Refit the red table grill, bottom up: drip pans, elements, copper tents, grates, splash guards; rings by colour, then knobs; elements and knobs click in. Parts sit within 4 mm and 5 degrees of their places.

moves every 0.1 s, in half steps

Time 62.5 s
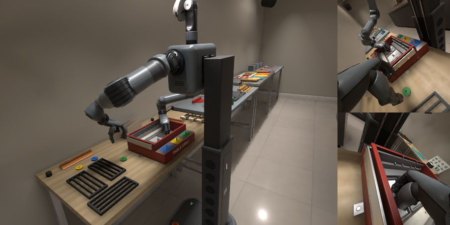C519 R490652572502600497515497401006t518536624i525561624m506557624r486542556e565579607 L422623494501600499434500425054t516488624i527418625m506418625r487460566e455537418

R503506502t500511496m500497498
hold
hold
hold
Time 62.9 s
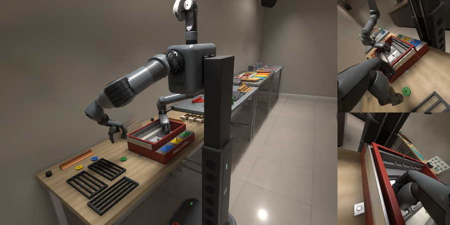C519 R490653572502600497515497401006t517536623i525561624m506557624r486542556e565579607 L422623494501600499434500425054t516488624i527418625m506418625r487460566e455537418

R500500500t500508498i500494498m500497499 L499484502
R500498500t500503499i500498499m500499499 L499472502
Rt500499500i500501500m500501500 L500478500
R500496500t500499500i500501500m500501500 L500494500
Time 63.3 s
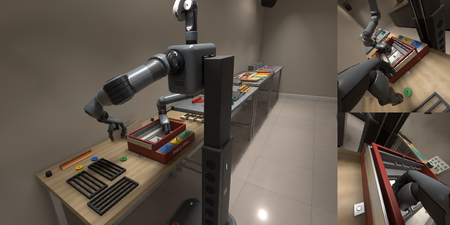C519 R490652572502600497515497401009t517535624i525562624m506558624r486542556e565579607 L422619494501600499434500425054t516488624i527418625m506418625r487460566e455535417

R500478500t500498500i500502500m500502500e506500499 L500514500
R500456500t500498500i500502500m500502500 L500526500
R500430500t500494500i501506500m500507500r500499502 L501520498
R502414501t500492500i501506500m500508500r500499505
